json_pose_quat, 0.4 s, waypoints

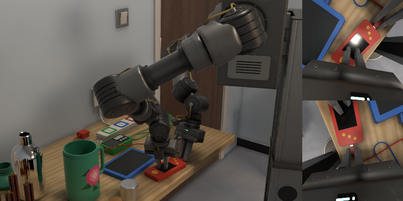R 255 -63 22, 17 29 -94, 85 -53 -1, 12. L 319 36 33, 0 -32 -95, -100 3 -1, 14. Base. Camera 60 1353 811, 21 -91 -36, -97 -22 0
{"right": {"position": [0.255, -0.063, 0.022], "rotation": [0.084, -0.863, -0.476, -0.147], "gripper": 0.012}, "left": {"position": [0.319, 0.036, 0.033], "rotation": [0.115, 0.688, -0.707, 0.116], "gripper": 0.014}, "base": [0.000, 0.000, 0.000]}

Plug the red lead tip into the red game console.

{"right": {"position": [0.263, -0.052, 0.024], "rotation": [0.081, -0.866, -0.469, -0.150], "gripper": 0.000}, "left": {"position": [0.318, 0.036, 0.029], "rotation": [0.116, 0.687, -0.708, 0.116]}, "base": [0.000, 0.000, 0.001]}
